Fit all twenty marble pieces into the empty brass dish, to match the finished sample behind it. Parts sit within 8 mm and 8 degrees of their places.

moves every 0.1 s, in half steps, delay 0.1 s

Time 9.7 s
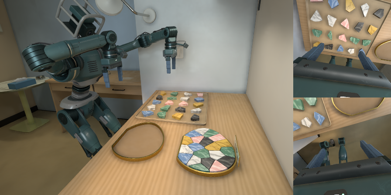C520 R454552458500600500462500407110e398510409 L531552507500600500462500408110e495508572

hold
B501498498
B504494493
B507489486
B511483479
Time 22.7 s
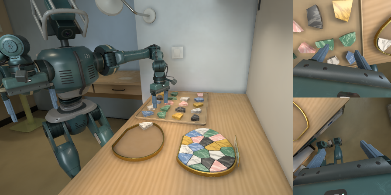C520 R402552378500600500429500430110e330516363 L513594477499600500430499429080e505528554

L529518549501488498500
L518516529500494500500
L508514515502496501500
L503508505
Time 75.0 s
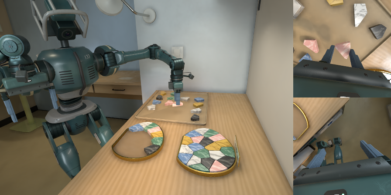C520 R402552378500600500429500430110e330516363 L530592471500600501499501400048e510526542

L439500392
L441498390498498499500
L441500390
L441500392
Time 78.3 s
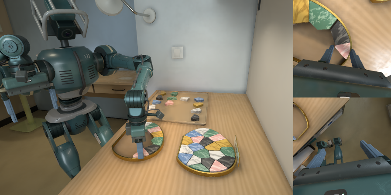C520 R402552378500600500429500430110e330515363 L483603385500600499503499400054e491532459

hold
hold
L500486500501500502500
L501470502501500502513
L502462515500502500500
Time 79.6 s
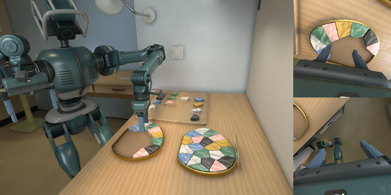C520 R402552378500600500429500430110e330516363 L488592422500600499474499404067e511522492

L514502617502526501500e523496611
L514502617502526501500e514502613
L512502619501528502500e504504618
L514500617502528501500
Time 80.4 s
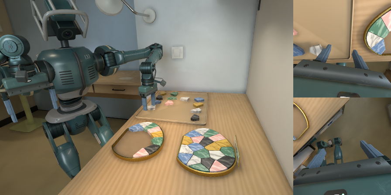C520 R402552378500600500429500430110e330516363 L495592473499600500437499422067e508526547

L511518600500522500500
L511522581502518501500
L507520559502514501500
L504518535502508501500
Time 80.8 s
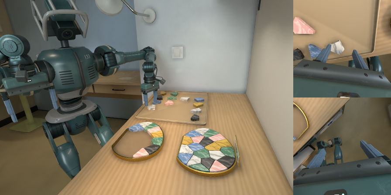C520 R402552378500600500429500430110e330516363 L497597491499600499427499432067e496532566

L503514518502504501500
L502508507
L501502502
hold
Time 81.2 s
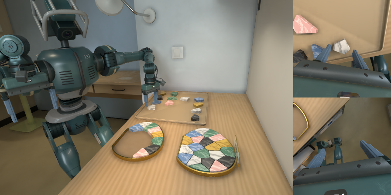C520 R402552378500600500429500430110e330516363 L498599494499600500425499434067e495532568

hold
L500514500501500498500
L501526498
L501524498501500498500
L500514500501500498496
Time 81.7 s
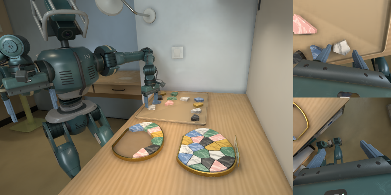C520 R402552378500600500429500430110e330516363 L498602493500600500425500434067e496532567

hold
hold
hold
hold
hold
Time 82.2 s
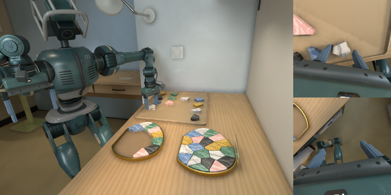C520 R402552378500600500429500430110e330516363 L498603493500600500425501434067e496532567

L500500500500500500496
hold
L500500500500500500496
hold
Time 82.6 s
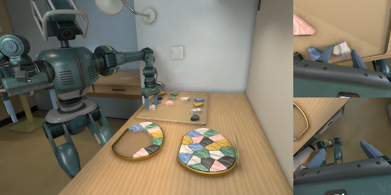C520 R402552378500600500429500430110e330516363 L498603493500600500425501434056e496532567

L500500500500500500496
hold
L500498500
L500486500
L501472498500502500500
L499462489500512500500
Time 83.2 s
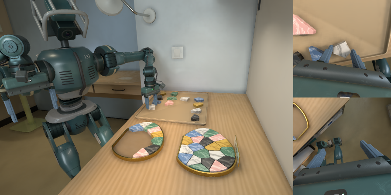C520 R402552378500600500429500430110e330516363 L498601493500600500425501434056e495532567

L497458474500524500500
L496468457500540500500
L495478440499556502500e544478438
L494488425499572502500e551470415
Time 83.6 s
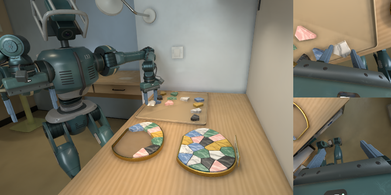C520 R402552378500600500429500430110e330515363 L497593486500600500411501454056e502529559

L493496414500584500500
L492500410500586500500
L492500410500586500500
L491500412498586499500
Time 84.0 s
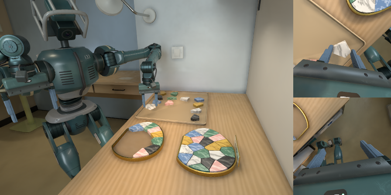C520 R402552378500600500429500430110e330516363 L495593467500600501401500515056e512524536

L491500412498588501500e518486407
L492500410499588502500
L492498410498586499500
L491500412498586499500
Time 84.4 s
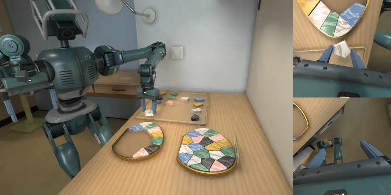C520 R402552378500600500429500430110e330516363 L493593447500600501432499574056e515522515

L491500412498588499500e493498412
L492498410500588500500e488500410
L492498410500588500500e483504413
L491500412498588499500e479510418
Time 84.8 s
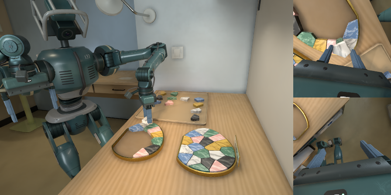C520 R402552378500600500429500430110e330516363 L491593427500600501493499600056e512522495

L493500412498586499500e474510421
L494506417498580499500e472512429
L494510423498574501500e470514434
L495514440498560499500
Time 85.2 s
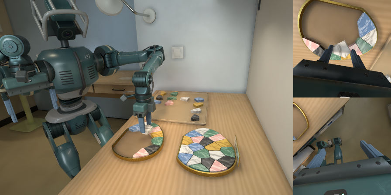C520 R402552378500600500428500430110e330516363 L489594408500600501554499584056e505525478

L497518455498544499500
L500516473500528500500
L502514488500514500500
L501508496
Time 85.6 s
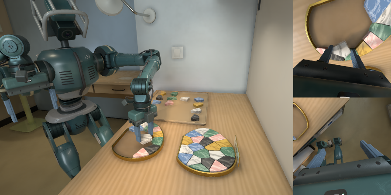C520 R402552378500600500429500430110e330516363 L488597399500600501576500565056e502529472

hold
hold
L499502502498500499500
L498506501
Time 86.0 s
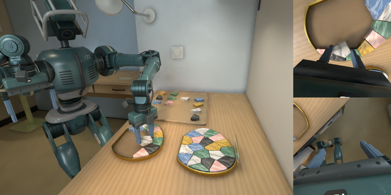C520 R402552378500600500429500430110e330516363 L488598399500600500577500564056e502529472

L498510501
L500512500
L504512499
L507512496
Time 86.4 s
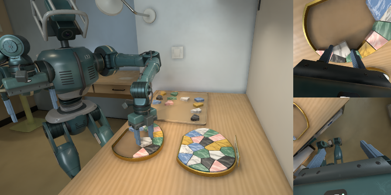C520 R402552378500600500429500430110e330516363 L488600399500600500577500564056e502530472

L506508495
L501504498500502500510
L500500500500500500506
L500500500
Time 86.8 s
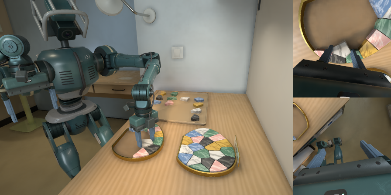C520 R402552378500600500429500430110e330516363 L489602399500600500577500563064e502531471

hold
hold
hold
L500486500
L501470502501500498496
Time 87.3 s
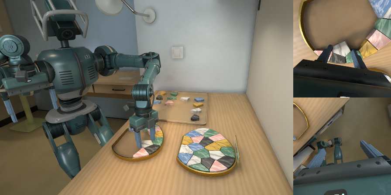C520 R402552378500600500429500430110e330516363 L488601399500600500577500564062e502531472

L509460511501496498500
L520460525500490500500
L537474543499482502500e526478546
L551488559500476500500e531482562
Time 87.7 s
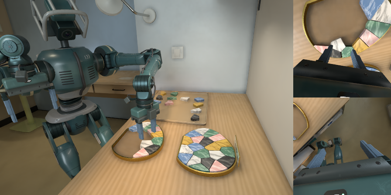C520 R402552378500600500429500430110e330516363 L493593404501600499572500570058e505526478

L563496576500470500500e535490578
L570500586500464500500e534498588
L573500589500462500500e528498588
L573500589500462500500e521498590
